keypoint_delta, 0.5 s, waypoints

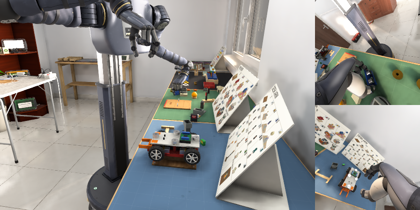R -47 74 744, 0 100 0, 96 0 -27, 37, tips 15 21 124, 24 73 125, 6 73 125, -10 40 66, -22 39 60. L 146 448 1560, 0 100 0, 71 0 70, 26, tips 15 -18 124, 17 -74 126, 6 -43 70, -10 -40 62, -21 -39 57. Base. Camera 1216, 0 33 94, 100 0 0

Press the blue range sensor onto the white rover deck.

R500500500495500501504500498t500501500i500501500m500500500r500500500l500500500 L500488500489500489511500511t505465489i503535488m500500495r500500496l500499496 B500500500
